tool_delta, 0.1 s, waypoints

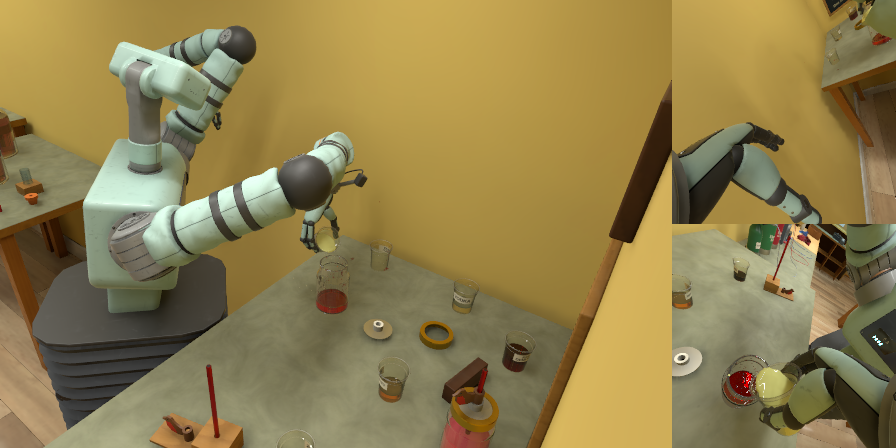R 4 599 938, 32 95 2, -76 27 -59, 45, tips 13 14 105, 17 72 106, 3 70 105. L -377 499 1378, 0 100 0, -98 0 -19, 81, tips 13 10 103, 18 -89 104, 3 -89 105. Camera 759, 2 51 86, 100 -5 0

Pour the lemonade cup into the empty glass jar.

R502501500502482506485t500507499i500501500m500493499 L501500500500500499500
